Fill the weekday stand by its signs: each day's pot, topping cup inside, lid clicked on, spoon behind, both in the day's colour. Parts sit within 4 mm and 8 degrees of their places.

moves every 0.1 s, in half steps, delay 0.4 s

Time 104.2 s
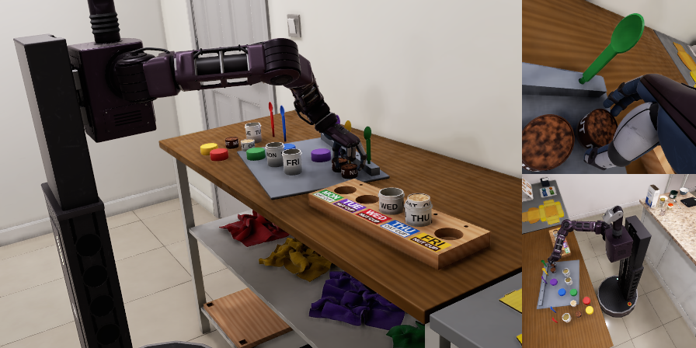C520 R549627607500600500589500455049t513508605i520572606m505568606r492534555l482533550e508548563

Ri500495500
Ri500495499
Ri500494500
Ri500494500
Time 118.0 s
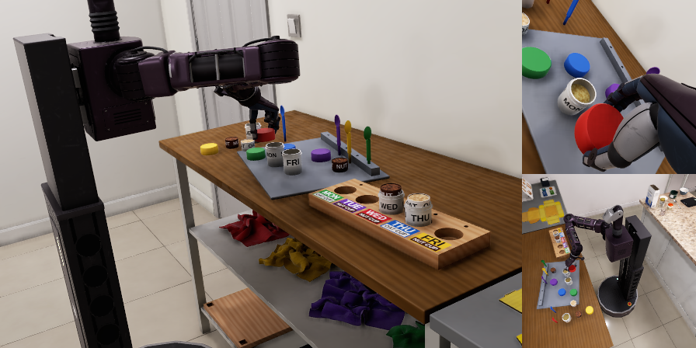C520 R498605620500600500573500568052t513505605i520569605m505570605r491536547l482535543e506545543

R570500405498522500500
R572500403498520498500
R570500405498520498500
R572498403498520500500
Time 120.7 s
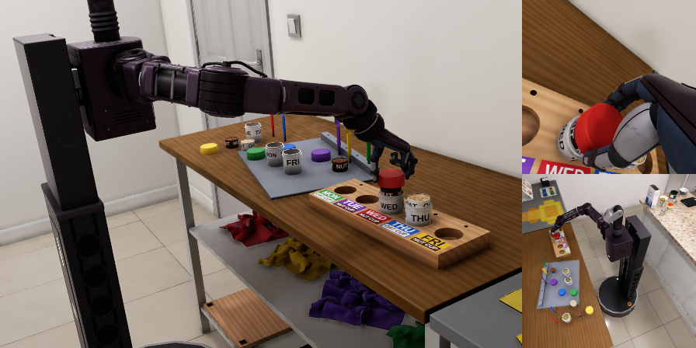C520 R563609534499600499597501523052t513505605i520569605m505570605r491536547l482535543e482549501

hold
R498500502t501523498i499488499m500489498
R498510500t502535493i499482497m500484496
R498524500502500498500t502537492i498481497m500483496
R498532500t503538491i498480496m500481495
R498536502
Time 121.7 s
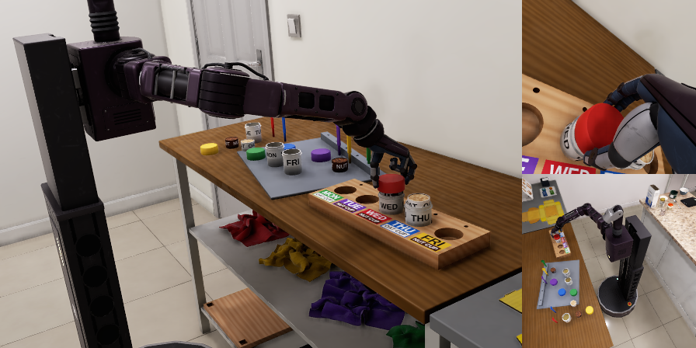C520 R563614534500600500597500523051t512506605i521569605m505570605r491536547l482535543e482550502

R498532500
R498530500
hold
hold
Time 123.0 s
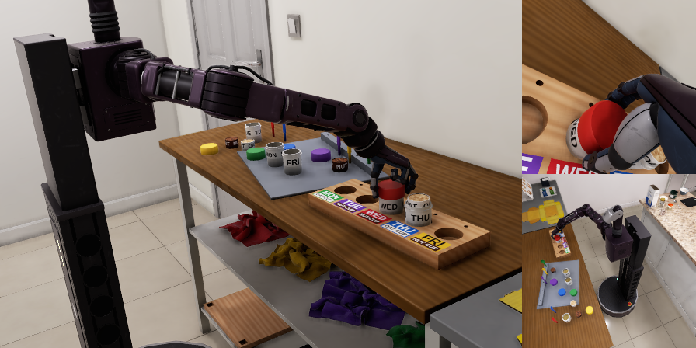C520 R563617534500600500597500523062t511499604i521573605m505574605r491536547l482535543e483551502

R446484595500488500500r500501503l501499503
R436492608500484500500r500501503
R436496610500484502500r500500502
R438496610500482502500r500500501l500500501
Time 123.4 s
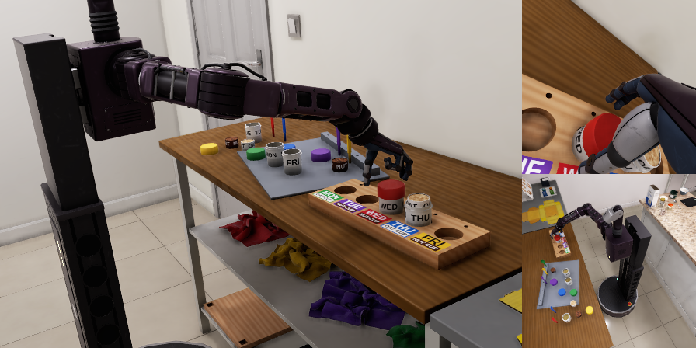C520 R559611542500600500597500525074t512496604i520582605m505582605r491534552l482533548e481549501

R438498610500480500500r500500501
R438500610500478500500r500500501e534496531
R436500610500478500500e538494542
R438500610500478500500e542496548
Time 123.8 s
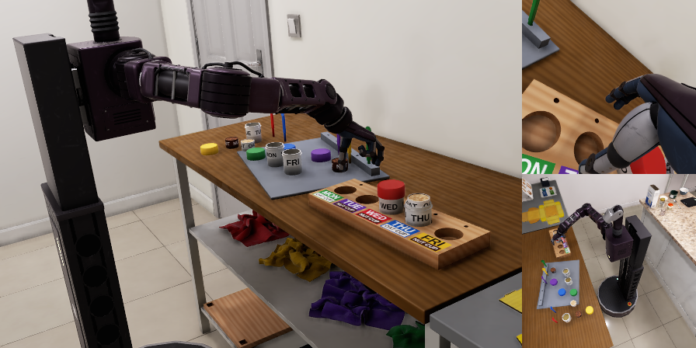C520 R547610563500600500594500535073t513496604i520582605m505582605r491534554l482533550e484550503

R438502608500478500500e543502555
R438502608502480500500e545500565
R436502608502480502500e544500571
R436502610500482500500e545506583
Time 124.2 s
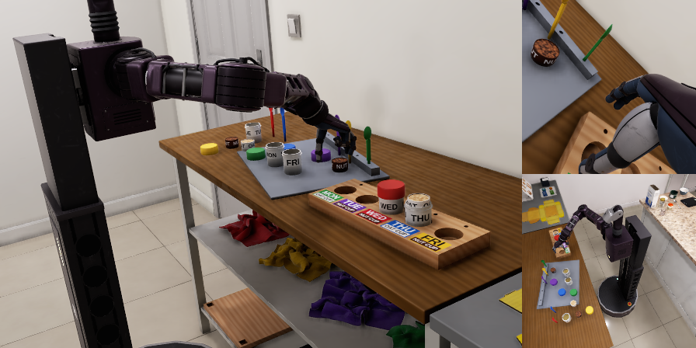C520 R534610584501600500587500549073t513496604i520582605m505582605r491534555l482533550e491549511

R438506608500484500500
R444510599500488500500
R452514582500490500500
R465520560
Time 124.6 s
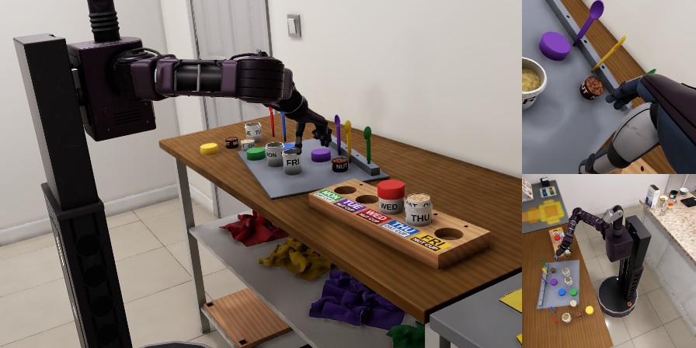C520 R522610605500600500580500560073t513496604i520582605m505582605r491534555l482533550e500549526

R479524533
R490518515
hold
hold
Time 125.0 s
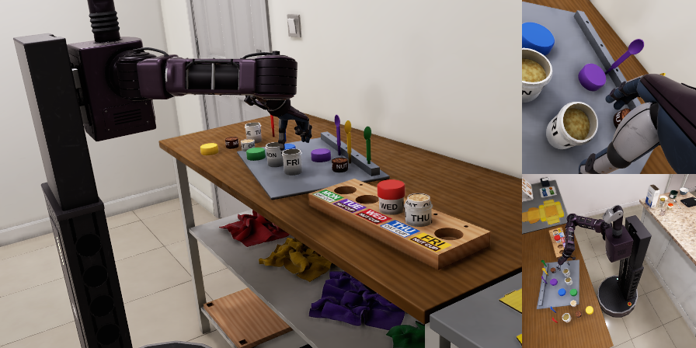C520 R513613622500600500575500566073t513496604i520582605m505582605r491534555l482533550e506552541

hold
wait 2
R498500498
hold
hold
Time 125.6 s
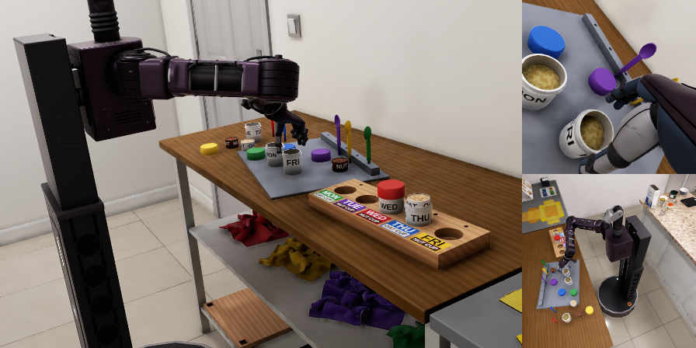C520 R512615624500600500575500566073t513496604i520582605m505582605r491534555l482533550e506554544

hold
R499510504t500506500i500495500m500494500
R499522506
R499528506t500506500i500496500m500494500
R497524504t500506500i500496500m500495500
R498518502t500506500i500496500m500495500
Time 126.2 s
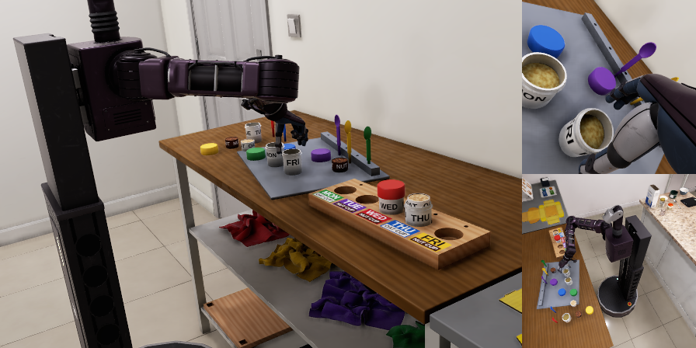C520 R512615624500600500575500566073t513497604i520582605m505582605r491534555l482533550e506555543

R498514500t500506500i500496500m500495500
R498508500t500505500i500496500m500495500
Rt500500501i500496500m500495500
R498500502t500499500i500495500m501500500
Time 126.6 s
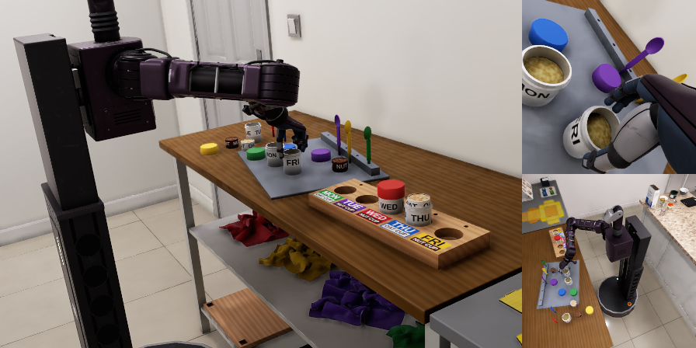C520 R512621624500600500576500566057t513505604i520576605m505574605r491534555l482533550e506558545

Rt500499500i500495500
Rt500499500i499500500m501500500
Rt500506500i499499500m500496500l500500499
Rt501513499i499496499m499493499r500500498l500500498
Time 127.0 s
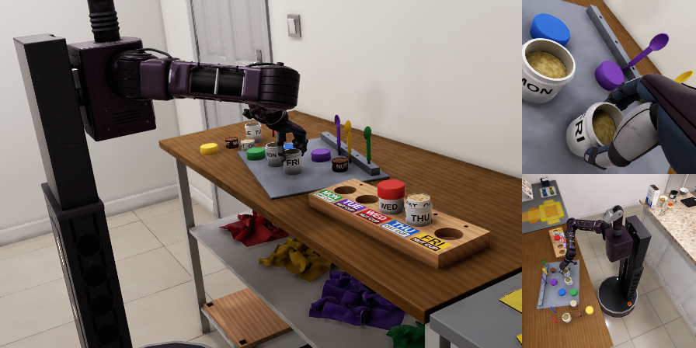C520 R512622624500600500576500566051t513506605i520570605m505570605r491534555l482533550e506558545

Rt501516499i500493500m499492499l501500498
Ri500492500r500500498l501501498
Rt500515498i500490499m500491498r500500498l501501498
Rr500500498
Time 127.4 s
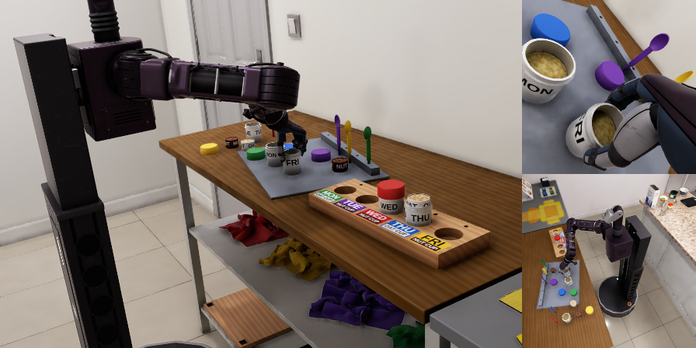C520 R512622624500600500575500566048t513508605i519569605m505569605r491534555l482533549e506558545

R498490500i499491499r500500498l500500498
R498476502i499492499r500500498l500500498
R498462502
R498454502m500492499r500500498l500500498
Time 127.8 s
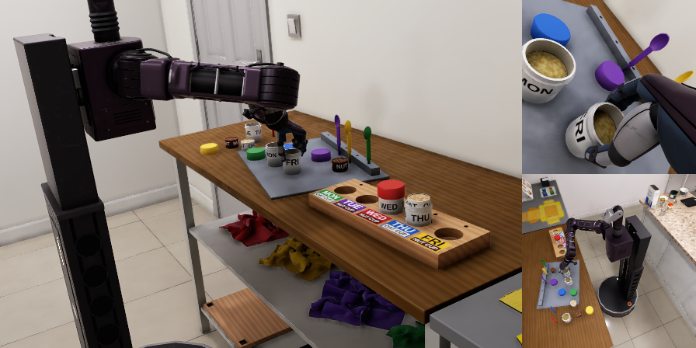C520 R512622624500600500575500566046t512509604i520567605m505568605r492534552l482534547e506558545

R498460500
R498476500r500501498l500501498
hold
hold
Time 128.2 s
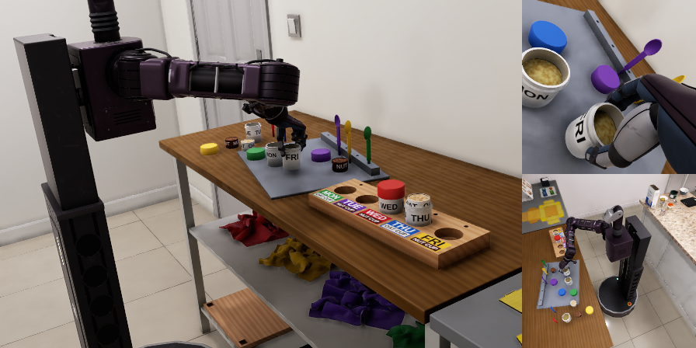C520 R512616624500600500575500566046t512509604i520567605m505568605r492534550l482534545e506555544

R498500502
Rr500501499
hold
hold
R496500501
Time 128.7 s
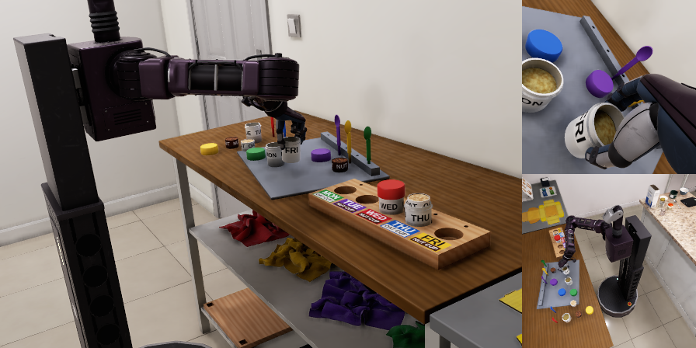C520 R512613624500600500576500566046t512509604i520567605m505568605r492536547l482535543e506553543

hold
hold
R498498502
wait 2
B504494500
B509487500
B512484500
B508490500
hold
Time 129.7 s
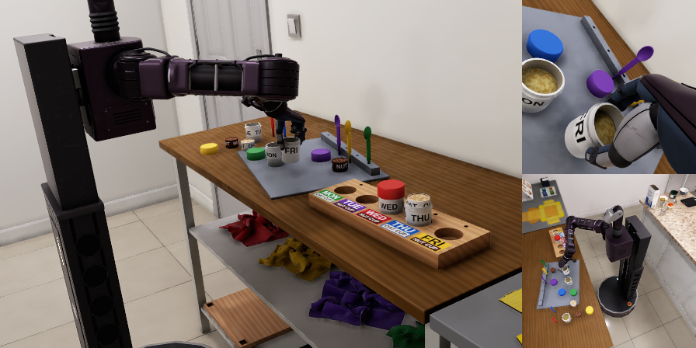C520 R512613624501600500576500566046t512509604i520567605m505568605r492536547l482535543e507554543

hold
hold
hold
hold
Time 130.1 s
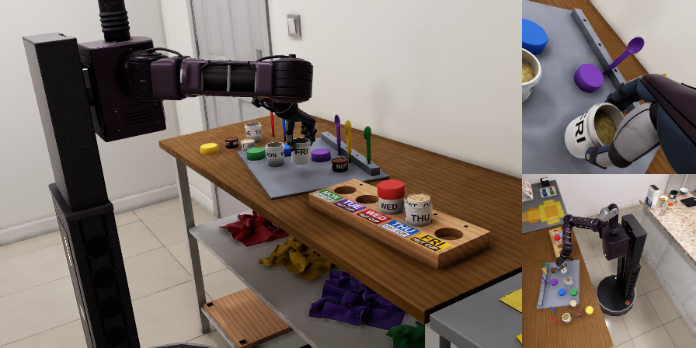C520 R518614621500600500576500566046t512509604i520567605m505568605r492536547l482535543e512554541

hold
hold
hold
R498480500
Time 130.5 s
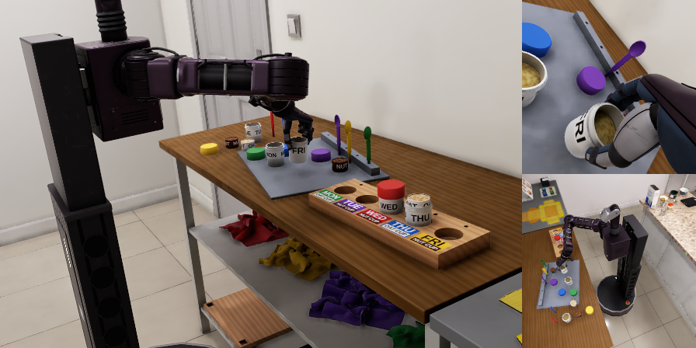C520 R517614622500600500575500566046t512509604i520567605m505568605r492536547l482535543e512554541

R501458496
R509436481500502500500t502515499i498492499m501491498
R518424462500504500500
R531426436500508500500
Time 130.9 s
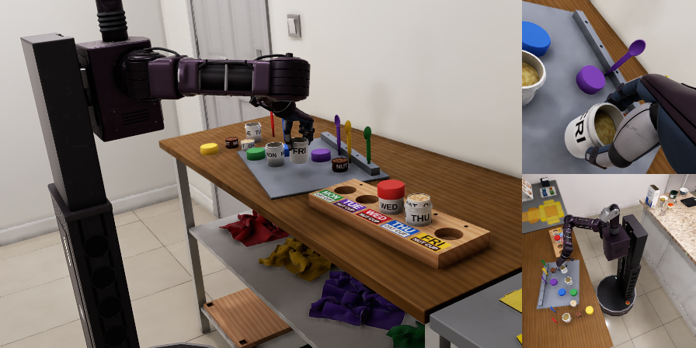C520 R517613622500600500575500566046t512509604i520567605m505568605r492536547l482535543e512553541

R542436415500514500500
R548452402500518498500
R551464396500522498500
R554476392498524500500t500516498m500492498
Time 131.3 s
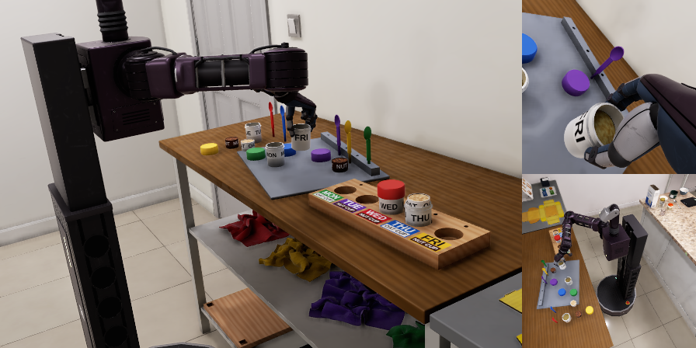C520 R521599615500600500577500563046t513508604i519567605m506567605r492536547l482535543e509546532

R556484393498526500500
R556490393498528498500
R556492393498530498500
R556496391498532498500
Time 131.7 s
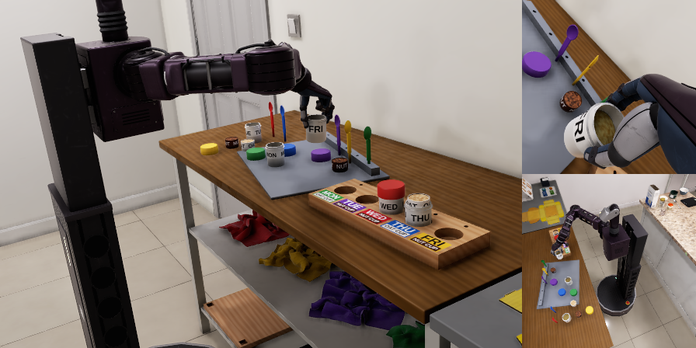C520 R532592594501600500585499552046t513508604i519567605m506567605r492536547l482535543e501544515

R556498391500534500500
R556498391500534498500
R556498393498532498500
R556498393498532498500
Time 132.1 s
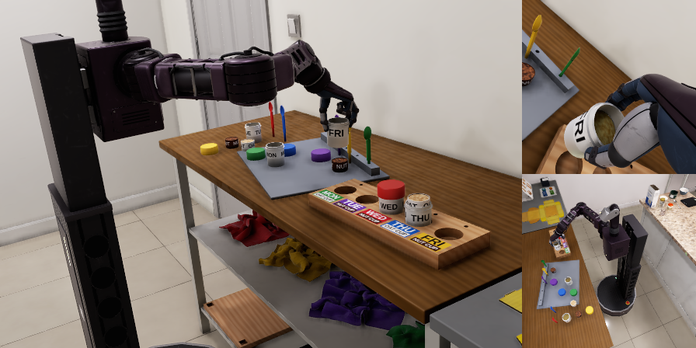C520 R543590573502600500594499534046t513509604i519567605m506567605r492536547l482535543e492546503

R556498393498532500500
R556498393498530498500
R558498393498530498500
R556498393498528498500
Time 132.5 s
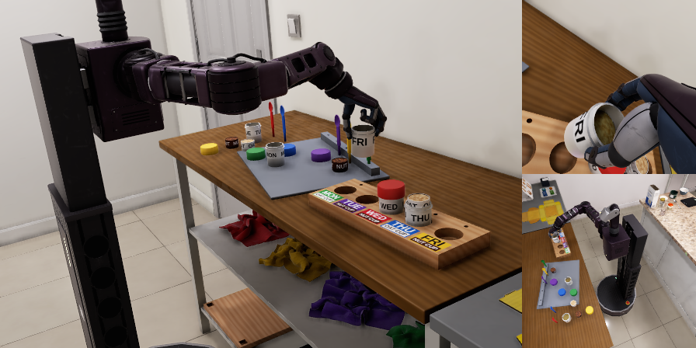C520 R555590551502600499599498512046t513509604i519567605m506567605r492536547l482535543e486547497

R556498393498526498500t499516498
R556504393498524498500
R555516397498522500500
R552540406498518500500
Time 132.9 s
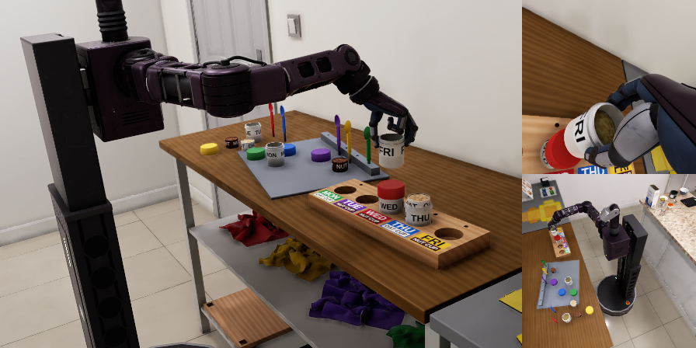C520 R567590529502600499600498492046t513509604i519567605m506567605r492536547l482535543e484547496

R544562419498512498500
R532578442498506498500e532508529
R519582466
R508568487
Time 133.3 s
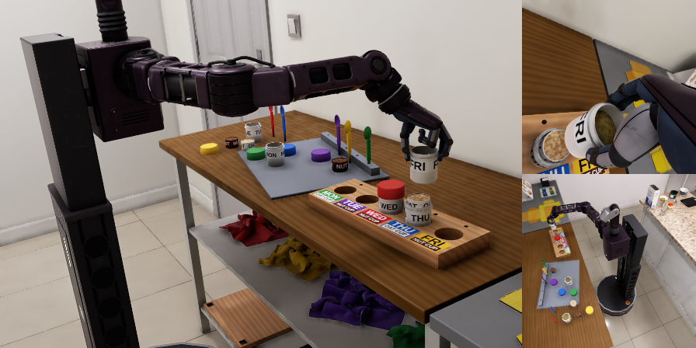C520 R578594508501600498597498477046t511509604i519567605m506567605r492536547l482535543e488548499

R500552498t502516499
R500526502
hold
R497500504
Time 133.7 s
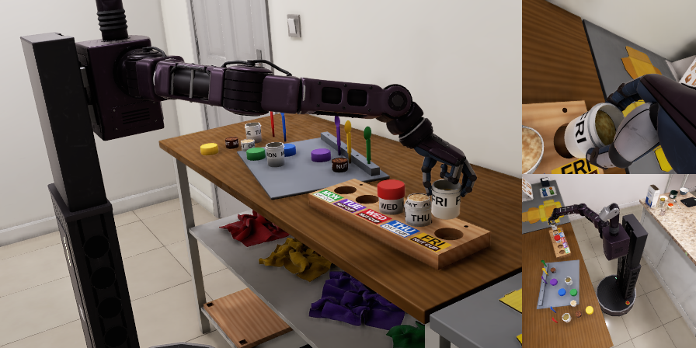C520 R583610499502600498597498474046t511509604i519567605m506567605r492536547l482535543e493551505

hold
hold
hold
hold
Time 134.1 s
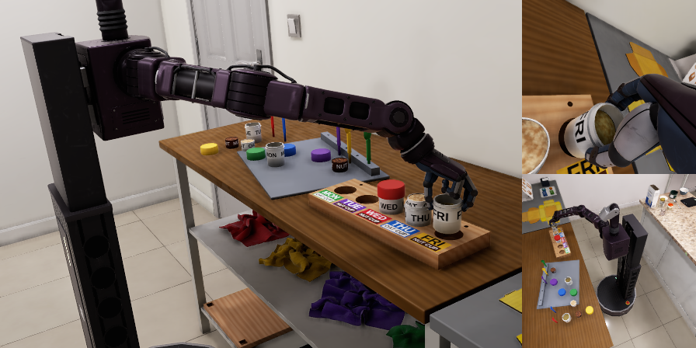C520 R583613499502600497597497474046t512509605i519567605m506567605r492536547l482535543e494552506

R497496504
hold
hold
R496496501
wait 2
R501500504494502501500
R505504507488502502500
R503510507
R499514504
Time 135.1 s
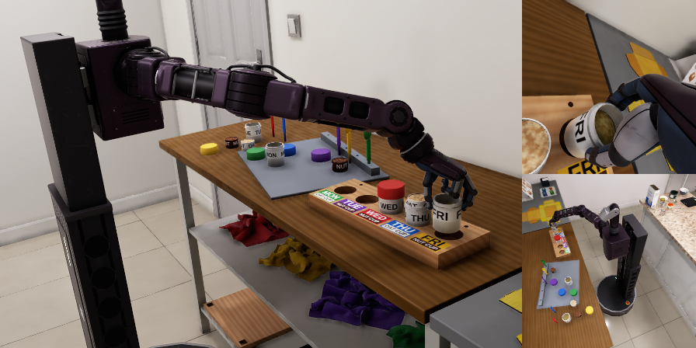C520 R583613499502600498597497474046t512509605i519567605m506567605r492536547l482535543e494552506

R498520502
R496522499
R496522501
R498518502
